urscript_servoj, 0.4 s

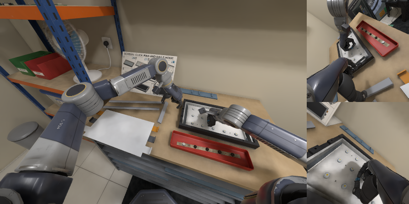R joints 79 82 -95 117 45 -69 65, 463 -335 25, 5 -1 -100, 94 -35 5, 2, tips 18 34 106, 19 58 107, 7 45 65, -10 42 59, -22 41 53. L joints -2 94 -82 53 106 -76 -56, 526 -115 111, 19 11 -98, 29 94 17, 47, tips 15 -4 123, 15 -89 124, 6 -44 74, -10 -40 66, -21 -39 59. Torso joints 495. Base. Camera 117 -5 515, 73 -2 -68, -3 -100 0
servoj([1.3842, 1.4364, -1.6605, 2.0415, 0.7881, -1.2123, 1.1427]) # right
rq_move(249) # right
set_thumb([0.018, 0.034, 0.106]) # right
set_index([0.019, 0.058, 0.107]) # right
set_middle([0.007, 0.045, 0.065]) # right
set_ring([-0.010, 0.042, 0.059]) # right
set_little([-0.022, 0.041, 0.053]) # right
servoj([-0.0325, 1.6450, -1.4279, 0.9292, 1.8507, -1.3339, -0.9794]) # left
rq_move(130) # left
set_thumb([0.015, -0.004, 0.123]) # left
set_index([0.015, -0.089, 0.124]) # left
set_middle([0.006, -0.044, 0.074]) # left
set_ring([-0.010, -0.040, 0.066]) # left
set_little([-0.021, -0.039, 0.059]) # left
set_torso([0.495])
set_base([0.000, 0.000, 0.0000])

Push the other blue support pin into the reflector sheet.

servoj([1.4035, 1.4138, -1.6826, 2.0652, 0.7206, -1.1971, 1.1672]) # right
rq_move(254) # right
set_thumb([0.018, 0.036, 0.105]) # right
set_index([0.019, 0.055, 0.106]) # right
set_ring([-0.010, 0.041, 0.059]) # right
set_little([-0.021, 0.041, 0.054]) # right
rq_move(129) # left
set_thumb([0.015, -0.005, 0.123]) # left
set_index([0.015, -0.090, 0.124]) # left
set_base([0.000, 0.000, -0.0004])
